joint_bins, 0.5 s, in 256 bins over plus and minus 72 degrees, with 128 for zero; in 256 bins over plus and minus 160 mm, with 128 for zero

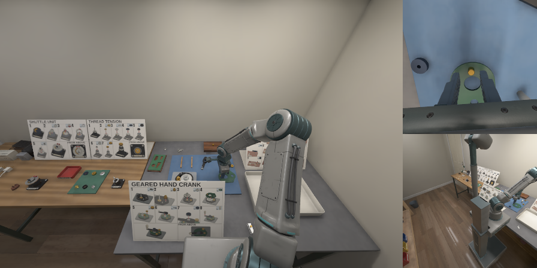R joints 24 48 35 113 -49 35 -53, 524 32 51, 0 -1 -100, 99 15 0, 32. Torso joints 615. Base. Camera 10 152 788, 78 1 -62, 2 -100 0

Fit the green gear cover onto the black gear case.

125 131 125 127 126 126 130 74 128 128 128 128
